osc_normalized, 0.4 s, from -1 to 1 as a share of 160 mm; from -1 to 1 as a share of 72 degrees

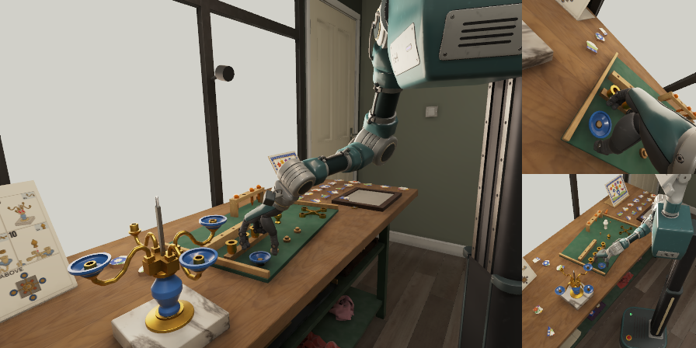R 398 -148 62, 0 -1 -100, 94 -35 0, 73, tips 15 3 125, 24 90 126, 6 91 126, -10 40 66, -21 39 60. Base. Camera 248 553 399, 19 -96 -19, -98 -18 -4

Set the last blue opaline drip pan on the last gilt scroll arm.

[-0.001, 0.004, -0.078, 0.000, 0.000, 0.000, -0.53, 0.000, 0.000, 0.000, 0.000, 0.000, 0.000, 0.000, 0.000, 0.000, 0.000, 0.000, 0.000, 0.000, 0.000, 0.000, 0.000, 0.000, 0.000]
